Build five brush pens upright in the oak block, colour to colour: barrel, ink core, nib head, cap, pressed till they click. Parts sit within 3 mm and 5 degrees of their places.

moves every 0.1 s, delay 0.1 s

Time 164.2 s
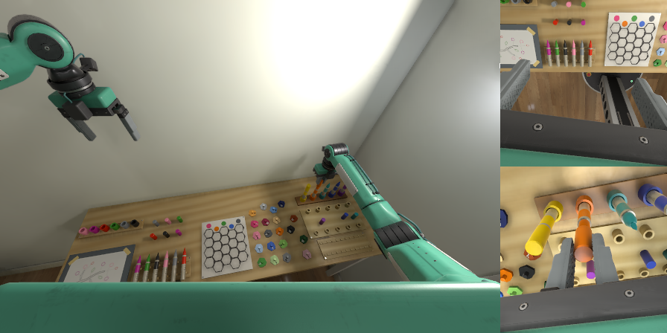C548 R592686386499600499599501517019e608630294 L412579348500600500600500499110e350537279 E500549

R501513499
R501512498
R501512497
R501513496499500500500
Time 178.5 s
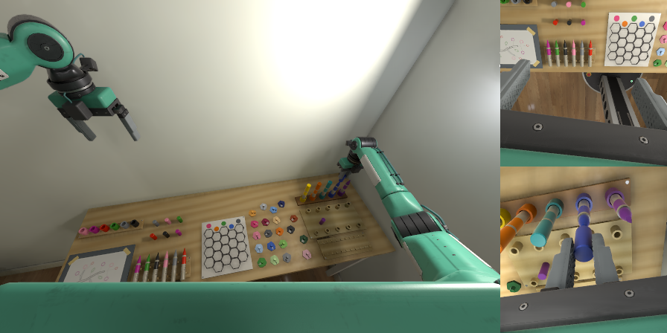C548 R621680391500600500599500517019e617620297 L412579348500600500600500499110e350537279 E500549

hold
R500505498
R500512498
R500516499
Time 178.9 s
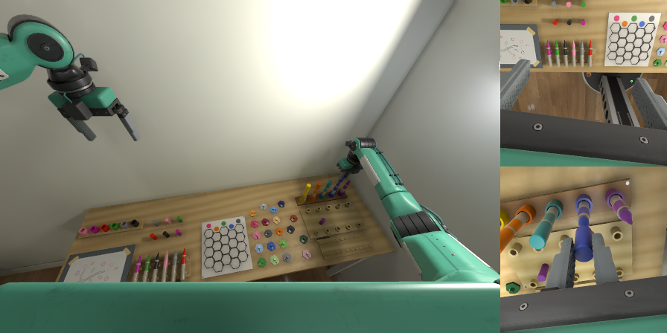C548 R621683391500600500599500517019e616621297 L412579348500600500600500499110e350537279 E500549

R500518499
R500515499
R500513498
R501511498
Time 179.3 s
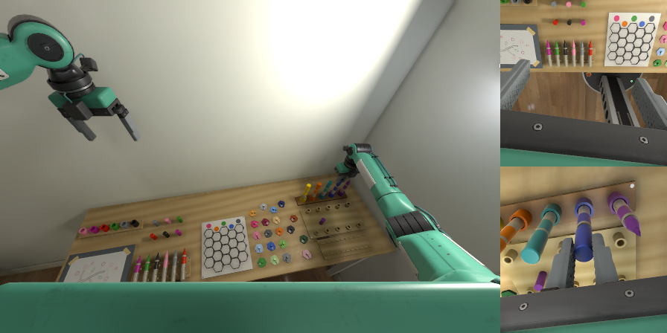C548 R620690391500600500599500517019e614622298 L412579348500600500600500499110e350537279 E500549

R501512497500500501500
R501513496499500501500
R500517495
R500517495
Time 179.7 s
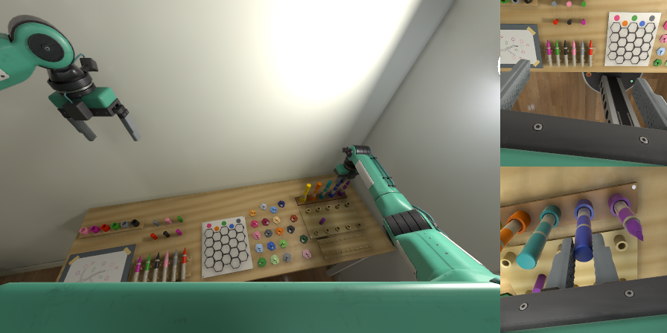C548 R621692392499600500599501517019e613622300 L412579348500600500600500499110e350537280 E500549

hold
hold
hold
R501516495
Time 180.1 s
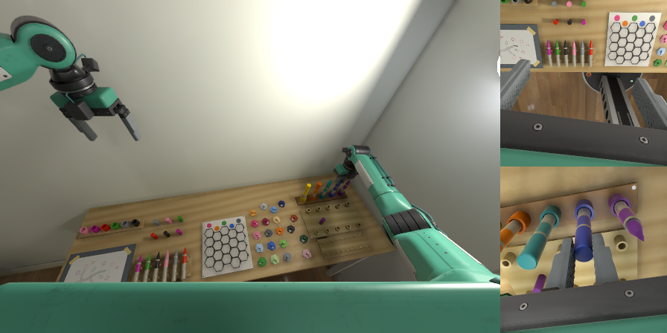C548 R621692392499600500599501517019e613622301 L412579348500600500600500499110e351537281 E500549

R501508497499500500500
R500501498500500500500
R501499499
R501499498500500501513
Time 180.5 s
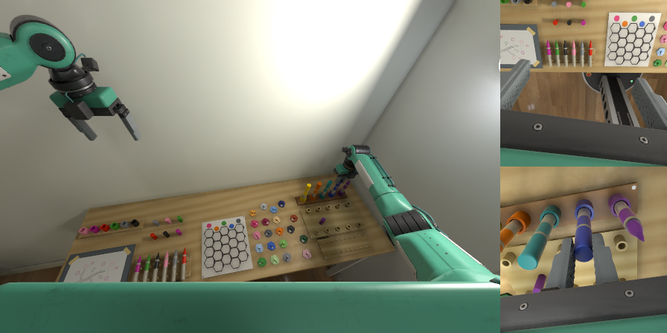C548 R621692391500600500599500517019e613622299 L412579348500600499600500499110e350537279 E500549

hold
hold
hold
R500497499
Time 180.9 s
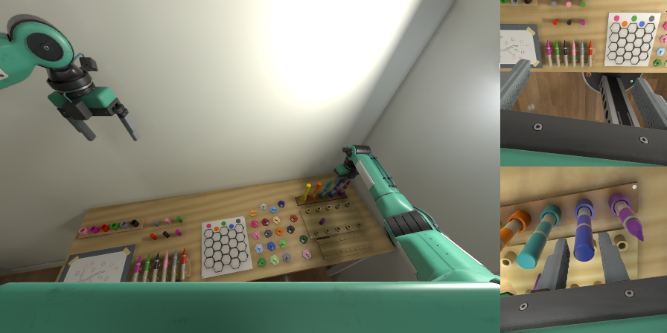C548 R621692391499600500599501517032e613622299 L412578348500600500600500499110e350537279 E500549

R500492499
R500484499
R499476496
R496473491e511497493
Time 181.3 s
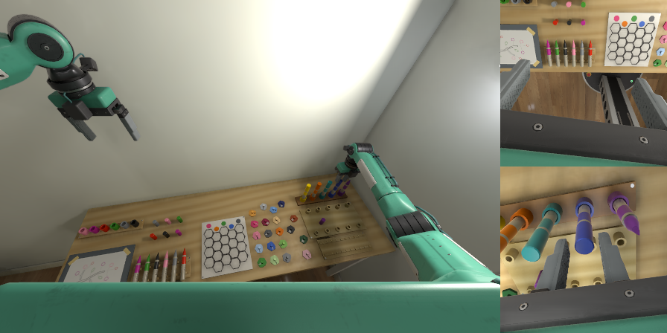C548 R620687390499600500599501517032e614622298 L412579348500600500600500499110e350537278 E500549

R490488482e511505484
R484507473500500500500
R481521466
R479526464
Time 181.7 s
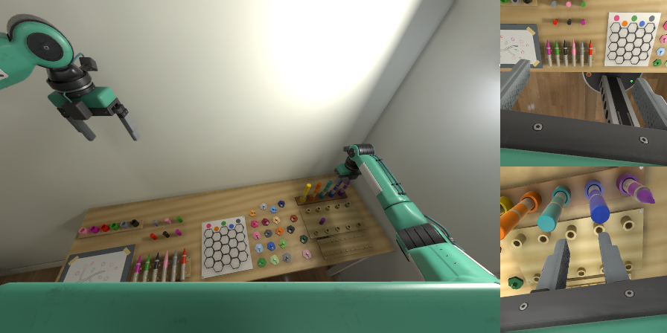C548 R615685382499600500599501517032e619624290 L412578348500600500600500499110e350537279 E500549

R478529463
R478528463500500500500
R478527463
R479527463
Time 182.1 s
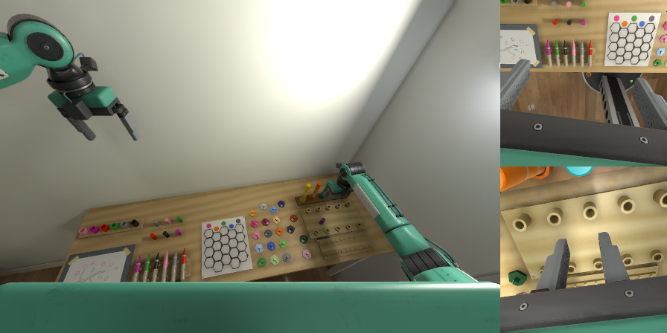C548 R606697366500600500599500517032e620632276 L412578348500600500600500499110e350537279 E500549

R480527464
R480526466
R485519475
R491511484
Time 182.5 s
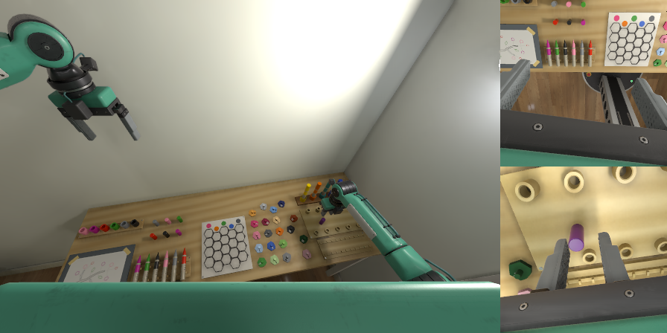C548 R597708352500600500599500517032e619638263 L412578348500600500600500499110e350537279 E500549

R496505492
hold
R500500499
hold
R500500499
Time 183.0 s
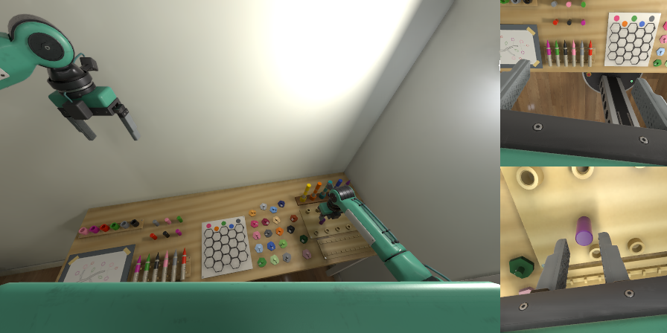C548 R595711349499600500599501517032e619639260 L412578348500600500600500499110e350537279 E500549

R501504499
R501510499
R501515499
R500516499
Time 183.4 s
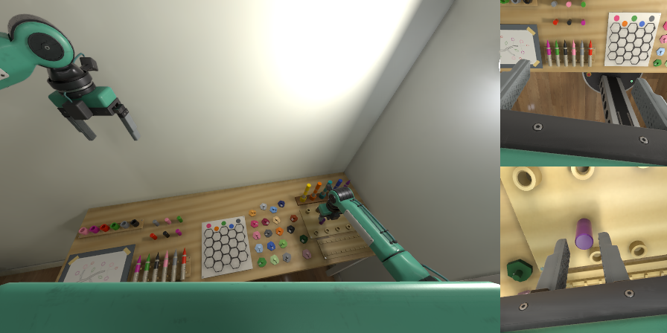C548 R595714349499600500599501517032e618639260 L412578348500600500600500499110e350537279 E500549

R500512499
R500506499
R500502499
hold
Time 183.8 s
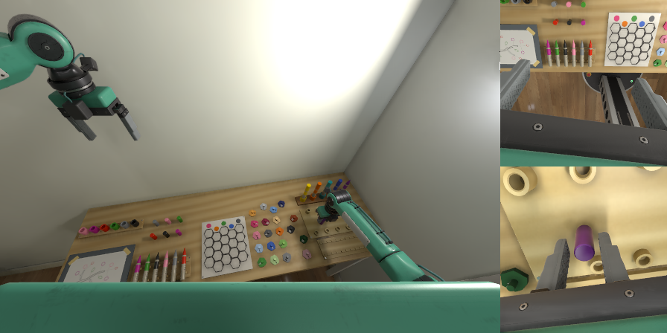C548 R595718349499600500599501517032e616641261 L412578348500600500600500499110e350537279 E500549

hold
R501499499500500500477
hold
hold
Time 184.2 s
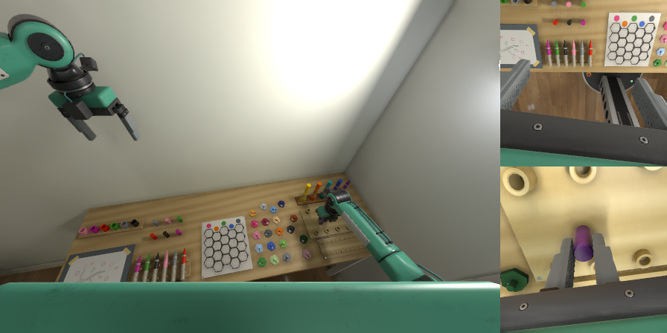C548 R595719349499600500599501517020e616641261 L412578348500600500600500499110e350537279 E500549

hold
R500498499
R501491500
R502481501
R509469509
R518462518
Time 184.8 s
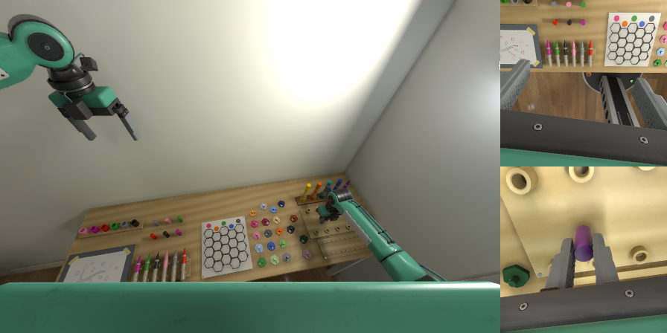C548 R596715350499600500599501517020e617640261 L412578348500600500600500499110e350537279 E500549

R526464528
R530469533
R532472535
R533472535
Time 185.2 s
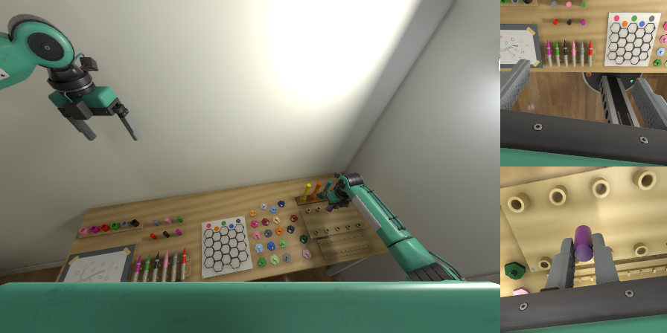C548 R606700361499600500599501517020e621634269 L412578348500600500600500499110e350537279 E500549

R533472535
R532472535
R531472535
R531472535
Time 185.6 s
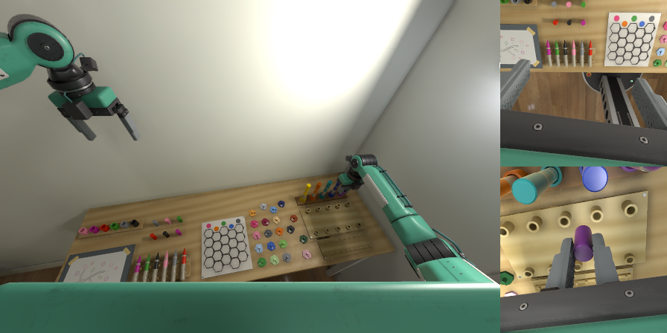C548 R620688376499600499599501517020e622626283 L412578348500600500600500499110e350537279 E500549

R530475532
R526481527
R517495517
R508507508
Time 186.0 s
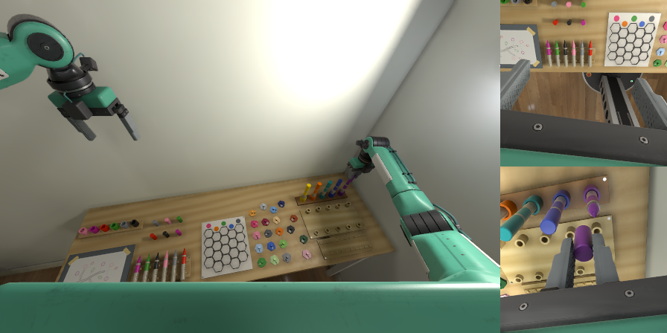C548 R633678391499600499599501517020e620616298 L412578348500600500600500499110e350537279 E500549

R502508501
hold
hold
hold
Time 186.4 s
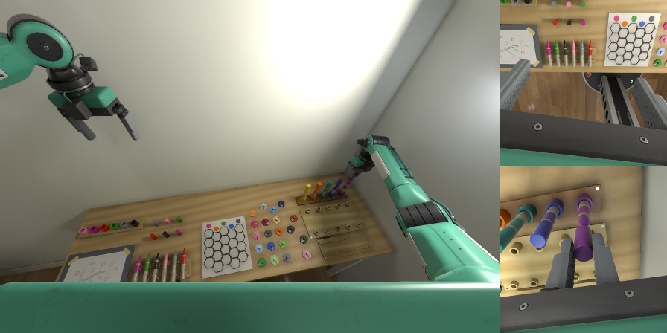C548 R635681393499600500599501517020e619614301 L412578347500600500600500499110e350537279 E500549

R501505499500500499500
R501511499
R500516499
R500517498
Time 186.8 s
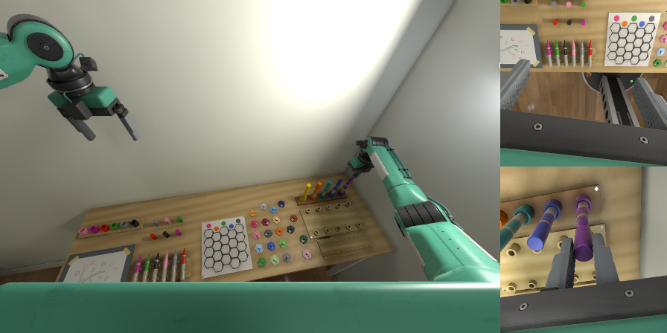C548 R635683393500600500599500517020e618615302 L412578348500600500600500499110e350537279 E500549

R499515498
R499512498
R500512498
R501512497
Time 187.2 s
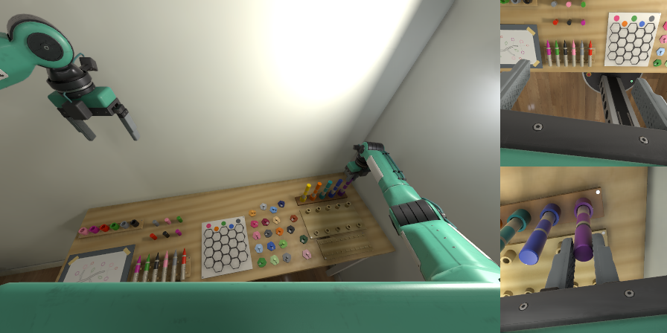C548 R635690393500600500599500517020e615615303 L412578348500600500600500499110e350537279 E500549

R500513496
R500517494499501500500
R500517495
R501517495498500500500
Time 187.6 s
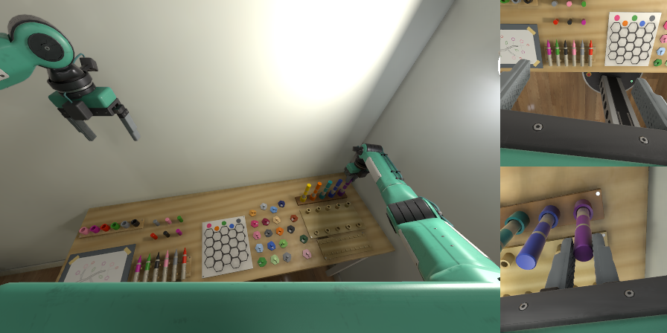C548 R636692394501600501599499516020e615615306 L412579348500600500600500499110e351537280 E500549

hold
hold
R501508497499500500500
R500500498500500500500
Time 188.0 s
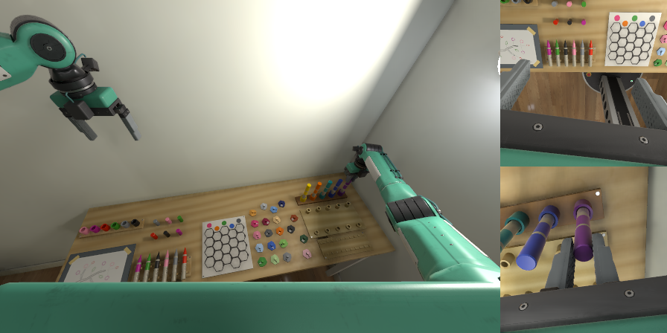C548 R636692394501600500599499516020e615615307 L412579348500600500600500499110e351537281 E500549

R500498499
R500498498500500500513
hold
R500498497501500500500
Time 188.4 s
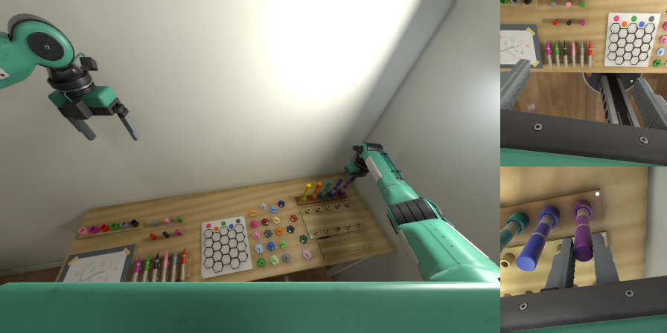C549 R635691393501600500599499516032e614615304 L412578348500600499600500499110e349537278 E500549

hold
R500498499
R500493500
R500484499
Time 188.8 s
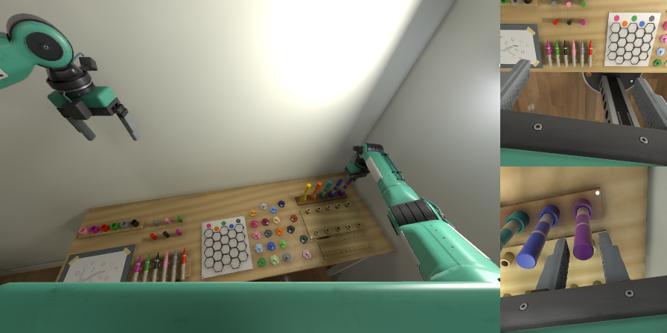C548 R635691393501600500599499516033e615616304 L412578348500600500600500499110e350537279 E500549

R499472495
R496463490500500500540
R490466478500500500540
R485474467500500500540
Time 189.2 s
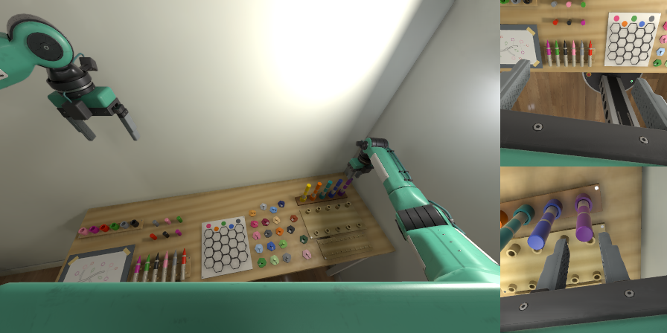C549 R634681391501600500599499516041e620616299 L412578347500600499600500499110e350537278 E500549

R481483460500500500540e520511462
R479488457500500501530
R480490457499500501500
R481491460
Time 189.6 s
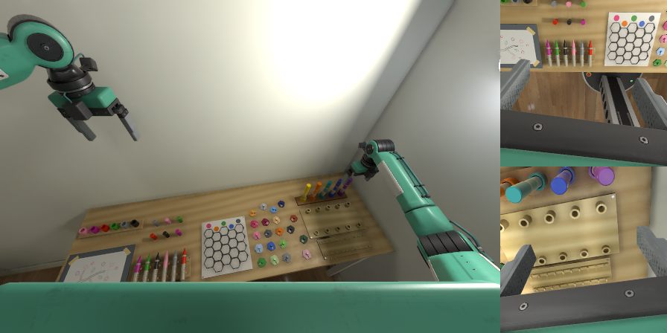C548 R627672376501600501599498517110e629621282 L412578348500600500600500499110e349537279 E500549

R485493470
R491496480
R496498490
hold
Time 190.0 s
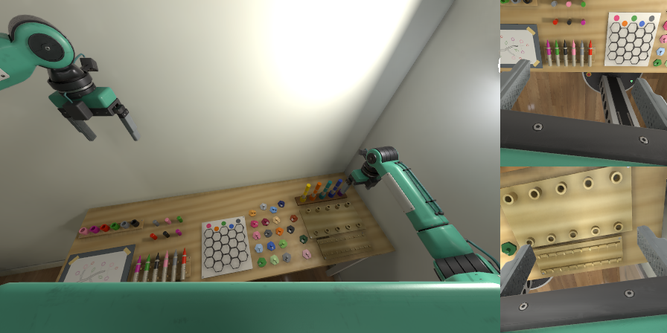C548 R620669363501600501599499517110e633623271 L412579348500600500600500499110e350537279 E500549

hold
hold
hold
hold
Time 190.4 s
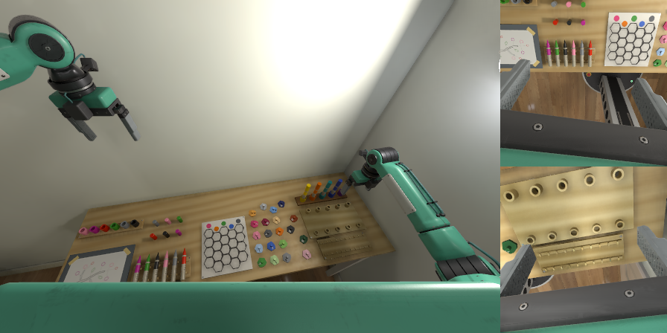C548 R620669363501600500599499516110e633623270 L412579348500600500600500499110e350537279 E500549

hold
hold
hold
hold
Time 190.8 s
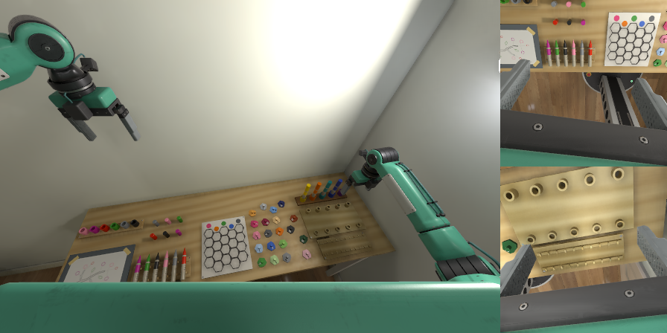C548 R620669363501600500599499516110e633623270 L412579348500600500600500499110e350537279 E500549

hold
hold
hold
hold
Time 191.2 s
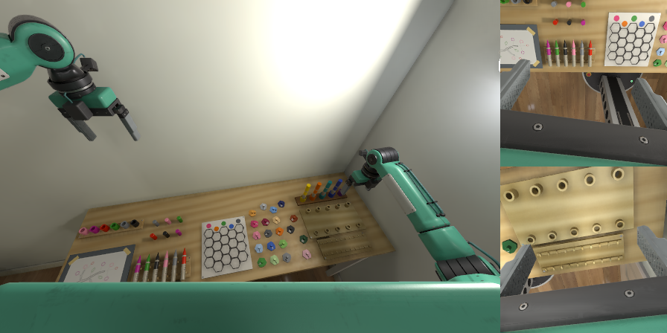C548 R620669363501600500599499517110e633623270 L412579348500600500600500499110e350537279 E500549

done
